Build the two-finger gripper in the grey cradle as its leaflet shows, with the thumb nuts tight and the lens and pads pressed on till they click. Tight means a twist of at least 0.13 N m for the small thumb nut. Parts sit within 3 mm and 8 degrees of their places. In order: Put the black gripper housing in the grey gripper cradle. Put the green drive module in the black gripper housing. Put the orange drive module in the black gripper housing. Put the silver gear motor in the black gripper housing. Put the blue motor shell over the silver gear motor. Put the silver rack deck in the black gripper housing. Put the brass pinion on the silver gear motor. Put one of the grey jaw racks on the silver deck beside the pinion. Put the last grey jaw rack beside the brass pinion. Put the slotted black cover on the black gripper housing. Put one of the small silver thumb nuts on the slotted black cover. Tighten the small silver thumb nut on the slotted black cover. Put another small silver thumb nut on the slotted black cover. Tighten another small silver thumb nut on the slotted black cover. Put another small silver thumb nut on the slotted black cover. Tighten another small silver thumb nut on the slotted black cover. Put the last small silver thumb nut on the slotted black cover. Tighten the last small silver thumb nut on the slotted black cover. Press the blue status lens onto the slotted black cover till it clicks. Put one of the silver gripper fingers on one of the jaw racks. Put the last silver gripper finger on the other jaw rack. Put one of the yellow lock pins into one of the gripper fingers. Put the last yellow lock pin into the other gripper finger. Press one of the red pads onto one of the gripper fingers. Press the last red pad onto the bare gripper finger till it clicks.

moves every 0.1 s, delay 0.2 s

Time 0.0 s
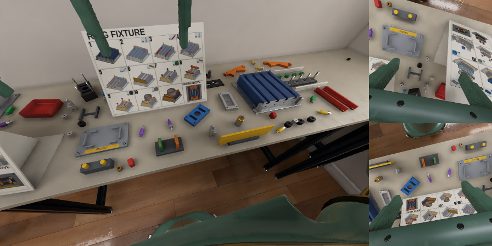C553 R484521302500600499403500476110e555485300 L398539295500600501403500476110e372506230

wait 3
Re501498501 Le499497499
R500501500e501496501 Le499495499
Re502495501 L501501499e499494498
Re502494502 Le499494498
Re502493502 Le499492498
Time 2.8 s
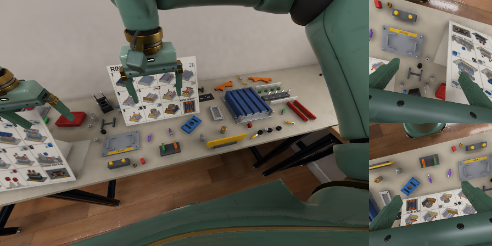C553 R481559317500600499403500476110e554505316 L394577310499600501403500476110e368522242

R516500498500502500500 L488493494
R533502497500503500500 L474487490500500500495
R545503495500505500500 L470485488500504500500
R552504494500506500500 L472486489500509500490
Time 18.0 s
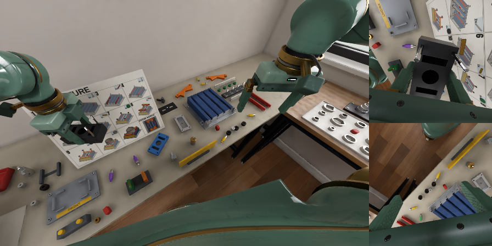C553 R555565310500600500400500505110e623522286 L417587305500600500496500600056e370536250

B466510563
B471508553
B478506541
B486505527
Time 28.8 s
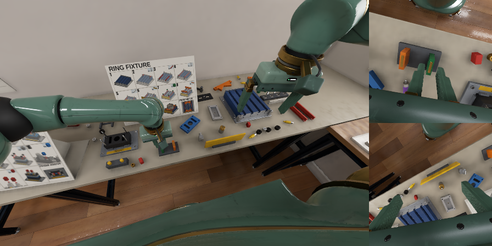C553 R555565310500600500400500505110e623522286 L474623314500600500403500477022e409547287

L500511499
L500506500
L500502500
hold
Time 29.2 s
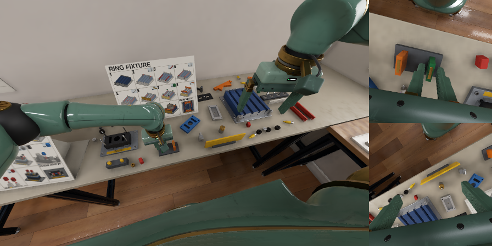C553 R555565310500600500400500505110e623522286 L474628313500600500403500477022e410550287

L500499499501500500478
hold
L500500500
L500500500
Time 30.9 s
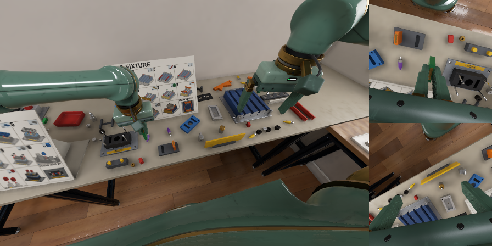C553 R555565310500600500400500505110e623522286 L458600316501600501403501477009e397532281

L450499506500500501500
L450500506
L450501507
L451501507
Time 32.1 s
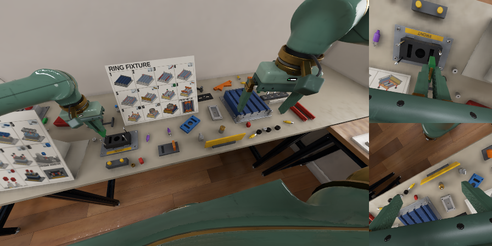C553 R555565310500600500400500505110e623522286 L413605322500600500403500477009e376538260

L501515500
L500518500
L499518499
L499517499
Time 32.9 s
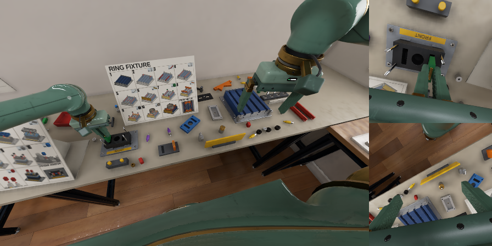C553 R555565310500600500400500505110e623522286 L413617322500600500403500477009e377544261

hold
L500500500
L500502500
L500503499
L500502499
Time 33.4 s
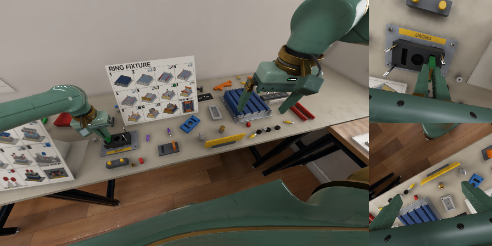C553 R555565310500600500400500505110e623522286 L413617322500600500403500477009e377544261

L500503500
L500504500
L500506500
L500506500
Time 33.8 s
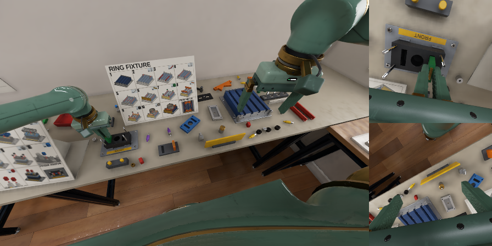C553 R555565310500600500400500505110e623522286 L413619322500600500403500477009e377545261

L500505500
L500504500
L500504500
L500505500
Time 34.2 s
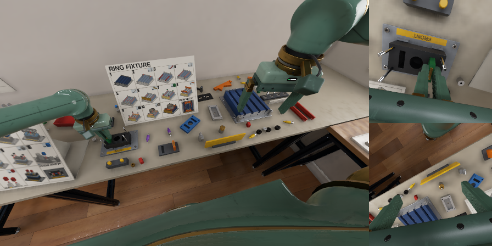C553 R555565310500600500400500505110e623522286 L413621322500600500403500477009e378546261

L500505500
L500505500
L500505500
L500505499
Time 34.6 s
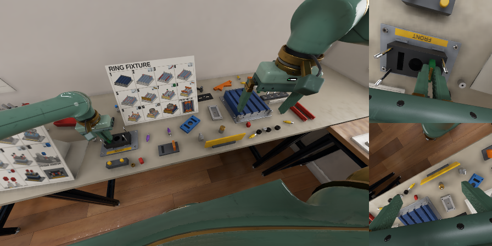C553 R555565310500600500400500505110e623522286 L413624322500600500403500477009e378547262

L500505499
L500505500
L500506500
hold
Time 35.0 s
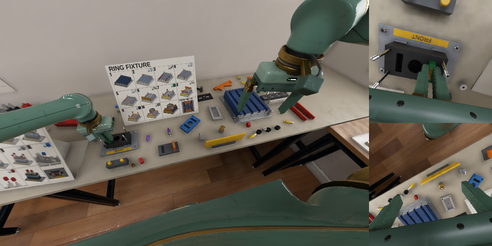C553 R555565310500600500400500505110e623522286 L413625322500600500403500477009e378549262

L499500501
L500500500
hold
hold
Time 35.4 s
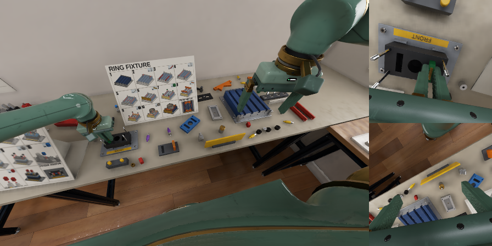C553 R555565310500600500400500505110e623522286 L413625322500600500403500477009e378548262

hold
hold
R488508501500499500493 L500500500500500500515
R476517502500497500482 L500498500500500500510
R467523503500496500500 L500483500
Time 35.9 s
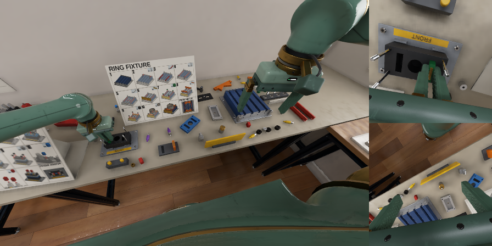C553 R554566310500600500400500505110e623522286 L413625322500600500403500477009e378548262

R461527503500496500490 L500467499
R458529502500496501500 L500463499
R457529503501496501489 L500465496
R458529504501496501500 L500465483
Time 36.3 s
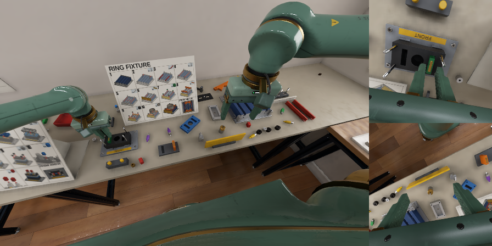C553 R539577312501600499400501499082e613520298 L413616322500600500403500477019e377545261

R458529503500495501489 L500464469
R458529502500495501500 L500463461
R458529503501496501489 L500464459
R458529504501496501500 L500465460
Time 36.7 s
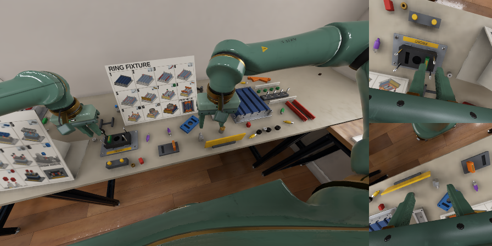C553 R521590313501600499400501492060e595524312 L413600313500600501403500477019e373537255

R457529504501495501489 L500465460499500500500
R457530504501495501500 L500464459
R459530503501496501490 L500464459
R465533503500496501500 L500465461
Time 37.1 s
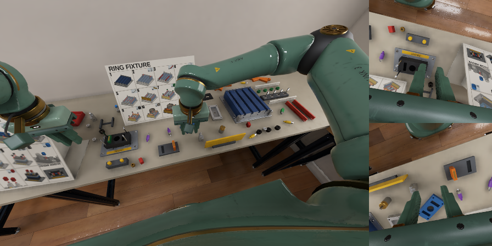C553 R502602315501600500401501486038e575530321 L413585295500600501403501477019e367529240

R472535503500496501494 L501468464
R483533502501496501500 L501474470
R493526500501497501500 L500480477
R498515500 L500489487499500501500
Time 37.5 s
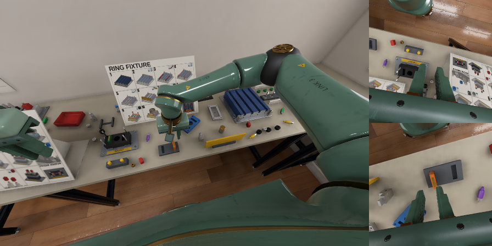C553 R488617317501600499402500480022e559540323 L413570279501600501403501477019e364525227

hold
hold
hold
R500505497 L500499499
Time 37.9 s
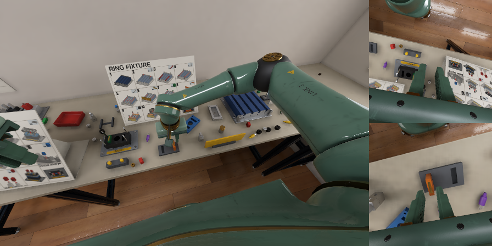C553 R487623317500600500402500478022e556544323 L413566275500600501403500477019e364524222

R500510495
R501512496
R501512499
R500508499
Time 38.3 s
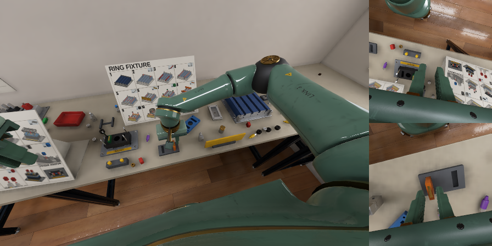C553 R487626315500600500402500478022e555546322 L413566275500600500403500477019e364524222

hold
hold
R500499500500500499478
hold
hold
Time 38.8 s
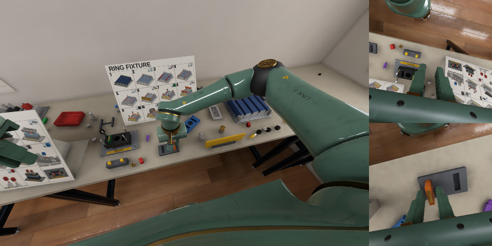C553 R487628315500600500402500478022e555548322 L413566275500600500403500477019e364524222

hold
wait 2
R500487500
R500472500
R500460500500502500500
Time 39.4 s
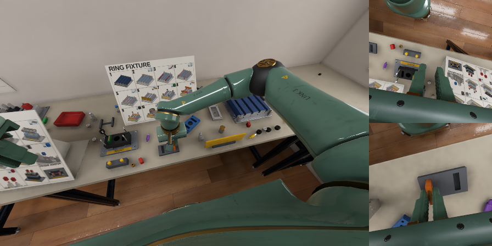C553 R487628315501600500402501478009e554548322 L413566275500600500403500477019e364524222

R501454500500503500500
R502452506500505500500
R502455514500506500500
R505467526500506500500
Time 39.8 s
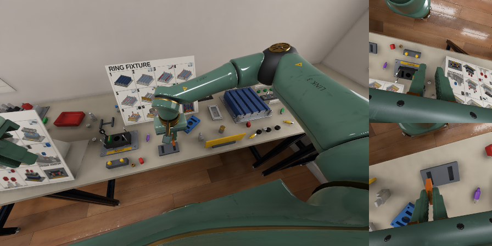C553 R487612315500600500402500480009e557537323 L413566275500600500403500477019e364524222

R507481536500506500500
R506489535500504500500
R505493527500503499500
R503496514
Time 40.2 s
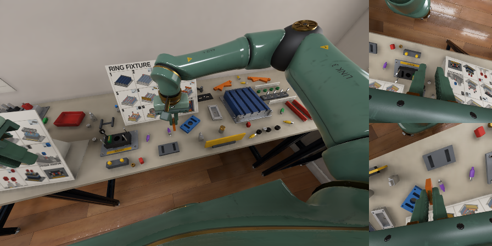C553 R489598326500600500401500489009e561529322 L413566275500600500403500477019e364524222

hold
hold
hold
hold
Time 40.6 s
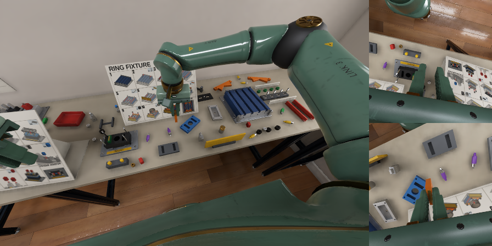C553 R490596333501600500400501492009e561527322 L413566275500600500403500477019e364524222

hold
R500500499
hold
hold
R500500500
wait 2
B500503502
B500510507
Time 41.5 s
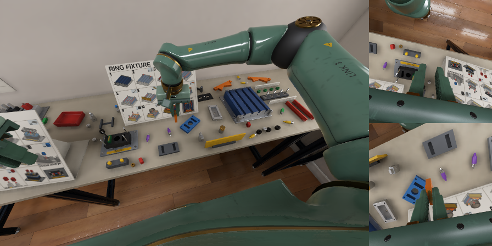C553 R490596333501600500400501492009e561527322 L413566275500600500403500477019e364524222

B501521514
B502531521
B501539526
B501545530
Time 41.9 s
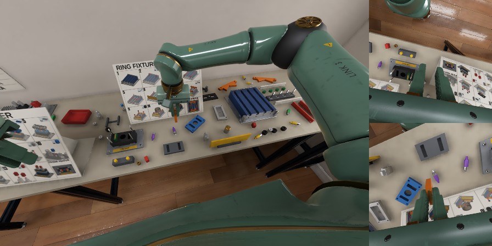C553 R490596333500600500400500492009e562528322 L412566275500600500403500477019e365524223

B501548532
B501547532
B502544530
B502538526
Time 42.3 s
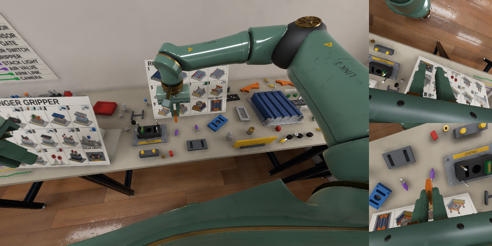C553 R490596333501600500400501492009e565527322 L413566275500600500403500477019e366524224

B501530520
B500521514
R503499499500500501500
L503499500
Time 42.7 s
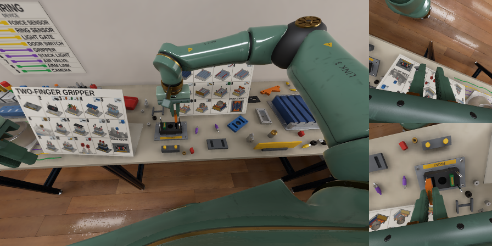C553 R490596333501600500400501492009e563527322 L413566275500600500403500477019e366524223

R503500501
hold
hold
hold
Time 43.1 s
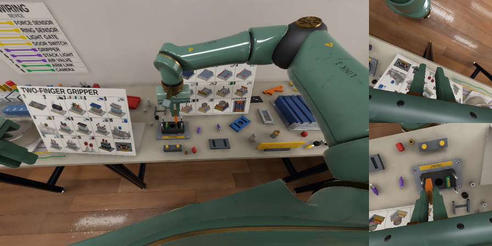C553 R490596333500600500400500492009e560527322 L413566275500600500403500477019e363524222

hold
hold
hold
hold
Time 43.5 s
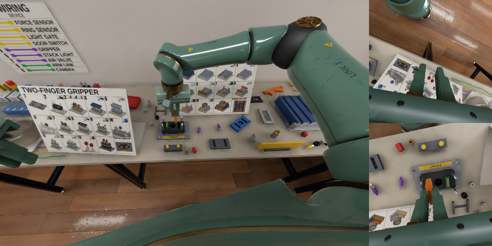C553 R490596333500600500400500492009e561528322 L413566275500600500403500477019e364524222

R502503507500501500500
R504506516500502500500
R504511520500502500500
R504515520501502500500
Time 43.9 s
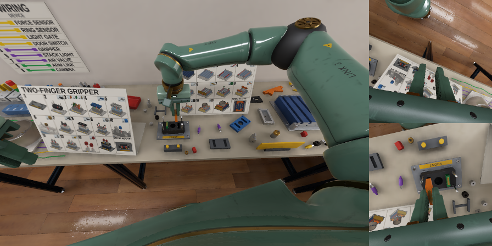C553 R491597335500600500400500493009e561528322 L413566275500600500403500477019e364524222

R502517514501503500500
R501515506
R501509501
hold
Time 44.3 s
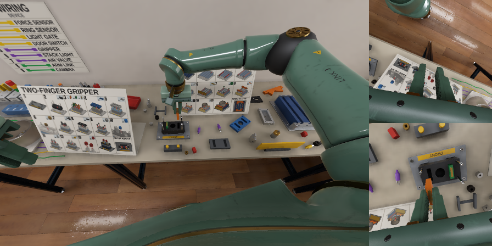C553 R492604343500600500400500496009e560532323 L413566275500600500403500477019e364524222

hold
R500507498
R500514497
R500518497500501500500
